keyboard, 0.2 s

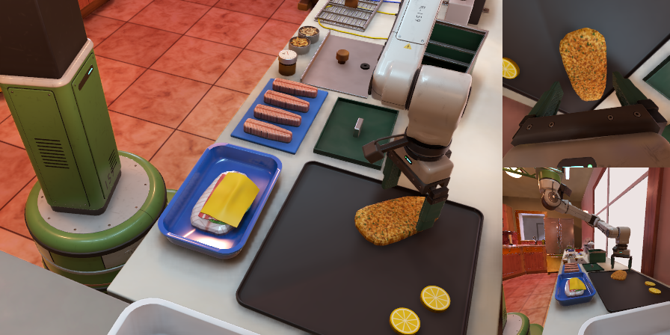R 272 655 598, 0 100 0, -38 0 93, 94. Base. Camera 1559, 0 69 72, 100 0 0

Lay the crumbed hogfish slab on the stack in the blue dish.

> d2 f16 w2
